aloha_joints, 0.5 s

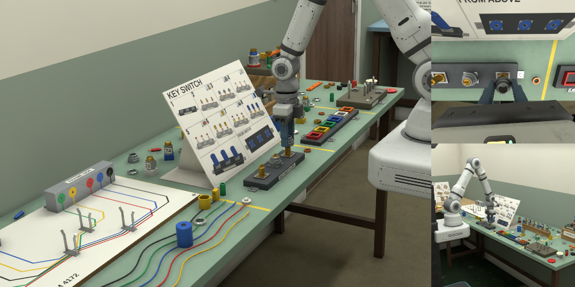R joints -11 29 128 1 24 1, 457 77 69, -2 0 -100, 15 -99 -1, 36. Torso joints 518. Base. Camera -341 1507 683, 56 -75 -35, -81 -58 -6
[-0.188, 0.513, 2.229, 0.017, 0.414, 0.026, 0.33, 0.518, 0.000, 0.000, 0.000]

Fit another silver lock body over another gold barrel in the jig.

[-0.188, 0.583, 2.228, 0.020, 0.344, 0.022, 0.25, 0.519, 0.000, 0.000, 0.000]
